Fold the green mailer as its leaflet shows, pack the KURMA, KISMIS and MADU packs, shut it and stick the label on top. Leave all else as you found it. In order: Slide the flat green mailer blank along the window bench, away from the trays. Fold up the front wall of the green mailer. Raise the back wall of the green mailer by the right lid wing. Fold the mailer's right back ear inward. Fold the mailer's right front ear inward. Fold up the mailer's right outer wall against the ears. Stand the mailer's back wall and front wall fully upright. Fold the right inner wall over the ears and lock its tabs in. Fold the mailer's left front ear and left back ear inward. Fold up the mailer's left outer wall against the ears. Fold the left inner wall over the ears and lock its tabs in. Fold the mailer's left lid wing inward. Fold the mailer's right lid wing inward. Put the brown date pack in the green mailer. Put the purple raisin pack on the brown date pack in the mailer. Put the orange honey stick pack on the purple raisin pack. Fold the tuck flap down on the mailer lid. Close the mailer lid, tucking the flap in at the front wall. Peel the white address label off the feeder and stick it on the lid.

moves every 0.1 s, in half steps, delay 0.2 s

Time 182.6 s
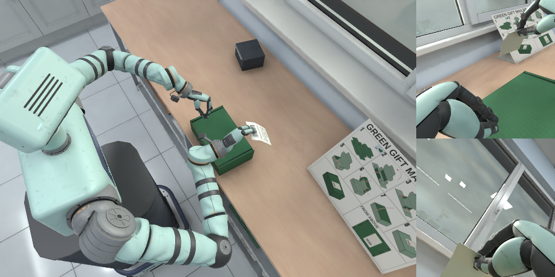C562 R526705366574547548549413508000t513537604i518545605m504546606e497705270 L489724396515586452403505478000t512466604i518458605m504459605e393693445

R416512519500470500500e498502502 L520498500519528493500
R422512518500472500500e501500504 L520500498519528493500
R451508509500482500500 L520500498521528492500
L520498500521528492500t501496499i499503499
L520498500518528489500
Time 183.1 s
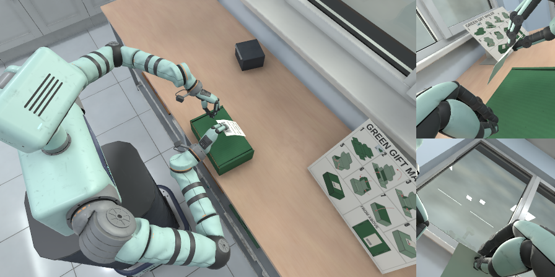C562 R503709372559547566544413522000t513537604i518545605m504546606e496706269 L496725397509594467401511507000t512466604i518458605m504459605e402689445

L520500498516528487500t500497499
L520500498516530487500i500503499
L518500501516530487500
L518500501516528485500
L516500501514526485500
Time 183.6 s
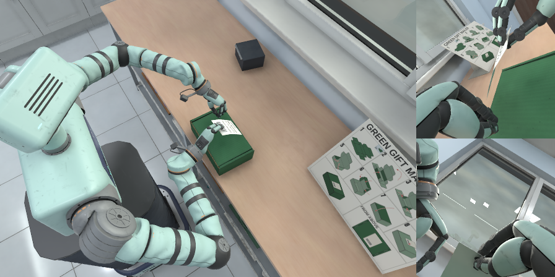C562 R501710373557547568544413524000t513537604i518545605m504546606e496706269 L502726397511598481409518536000t512466604i518458605m504459605e408687443

L508498501509516492500
hold
hold
hold
hold
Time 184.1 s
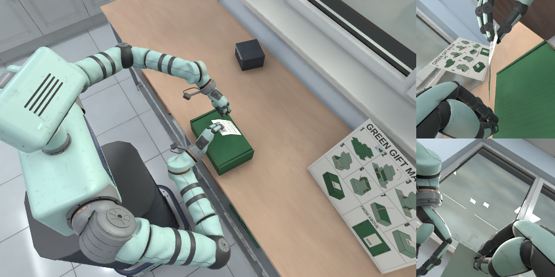C562 R501710373557547568544413524000t513537604i518545605m504546606e496706269 L506726398517598488419521554000t512466604i518458605m504459605e411688441

R498498500
R500498500 L498498498
R500498500
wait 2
R496504499
R496512499500498500500t501511496m500496498
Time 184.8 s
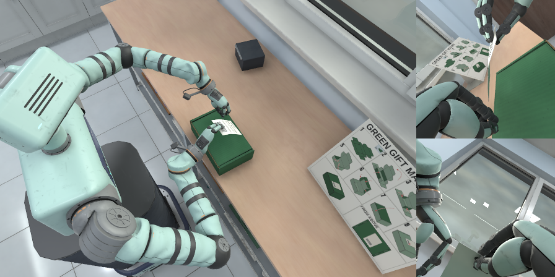C562 R501710373557547568544413524000t513537604i518545605m504546606e496706269 L506727398517598488418521554000t512466604i518458605m504459605e411688441

R498520500
R500526500
R500526498
R497526496e496506503
R491526495e496506503
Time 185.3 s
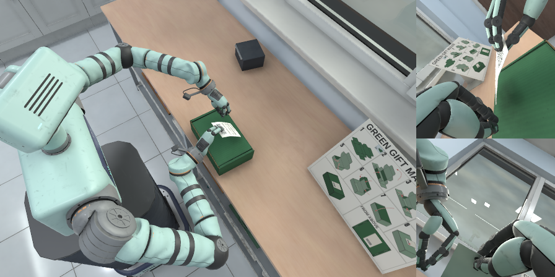C562 R501716373556547568544413524000t513537604i518545605m503546606e495707269 L506727398517598488418521554000t512466604i518458605m504459605e411688441

R487524494 L501498494
R484524493 L508502476
R486524492 L517506456
R490524492 L523508449
R491526494 L523512447
